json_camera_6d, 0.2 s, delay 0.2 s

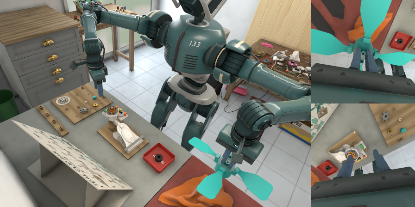R -257 -62 918, -7 75 66, -46 -61 64, 51. L 225 182 631, -8 74 67, -74 -49 46, 13. Base. Camera 1615, 7 -74 -67
{"right": {"position": [-0.257, -0.062, 0.918], "rotation": [-0.884, 0.264, -0.386, -0.463, -0.610, 0.643], "gripper": 0.051}, "left": {"position": [0.225, 0.182, 0.631], "rotation": [-0.669, 0.462, -0.583, -0.739, -0.494, 0.458], "gripper": 0.013}, "base": [0.000, 0.000, 0.000]}

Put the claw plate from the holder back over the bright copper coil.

{"right": {"position": [-0.329, -0.059, 0.979], "rotation": [-0.921, 0.209, -0.330, -0.384, -0.635, 0.670], "gripper": 0.051}, "left": {"position": [0.225, 0.181, 0.630], "rotation": [-0.669, 0.462, -0.583, -0.739, -0.493, 0.458], "gripper": 0.000}, "base": [0.000, 0.000, 0.000]}
